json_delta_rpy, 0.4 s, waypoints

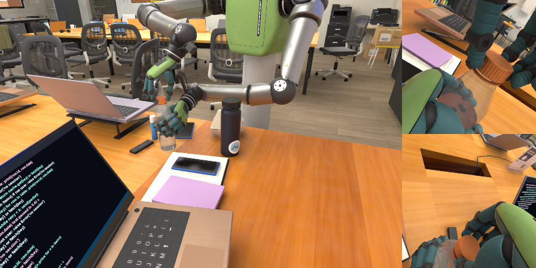R 568 4 199, -1 0 -100, 93 -36 -1, 29, tips 13 25 124, 22 67 126, 4 70 126, -12 63 122, -27 64 109. L 588 -8 103, 83 -37 -43, -42 -91 -2, 24, tips 15 -23 123, 21 -62 124, 4 -63 124, -12 -71 121, -27 -76 109. Camera 1053 717 489, -61 -65 -45, -72 69 -2

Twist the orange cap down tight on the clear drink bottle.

{"right": {"position": {"x": 0.1, "y": -0.1, "z": 0.4}, "rotation": {"roll": -0.3, "pitch": -0.3, "yaw": 2.1}, "grip": 0.33, "thumb": {"thumb_x": 0.1, "thumb_y": -1.2, "thumb_z": 0.0}, "index": {"index_x": 0.0, "index_y": 2.7, "index_z": 0.5}, "middle": {"middle_x": -0.1, "middle_y": 1.2, "middle_z": 0.0}, "ring": {"ring_x": 0.0, "ring_y": 2.0, "ring_z": 0.0}, "little": {"little_x": 0.0, "little_y": 2.0, "little_z": 0.0}}, "left": {"position": {"x": 0.1, "y": 0.5, "z": 0.1}, "rotation": {"roll": 0.4, "pitch": -0.3, "yaw": 0.6}, "grip": 0.29, "thumb": {"thumb_x": 0.0, "thumb_y": 1.4, "thumb_z": 0.0}, "index": {"index_x": 0.3, "index_y": -2.5, "index_z": 0.2}, "middle": {"middle_x": -0.1, "middle_y": -2.3, "middle_z": 0.5}, "ring": {"ring_x": 0.0, "ring_y": -2.5, "ring_z": 0.5}, "little": {"little_x": 0.4, "little_y": -2.5, "little_z": 0.0}}}
